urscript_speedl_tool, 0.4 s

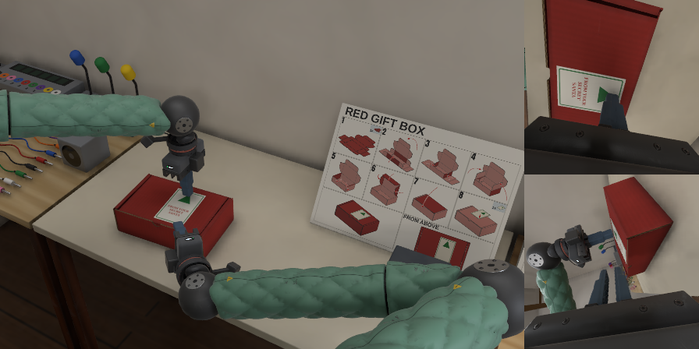R -183 836 903, -33 9 94, -5 99 -11, 12. L -183 857 1069, 0 100 1, 43 -1 90, 0. Base. Camera 948, 0 60 80, 100 1 0

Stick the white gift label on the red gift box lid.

speedl(in_tool([-0.008, -0.049, -0.069, -0.01, 0.00, 0.01]), a=5) # right
rq_move(116) # right
speedl(in_tool([0.001, -0.176, 0.008, 0.00, 0.00, 0.00]), a=5) # left
rq_move(255) # left
set_base([0.000, 0.000, 0.000])
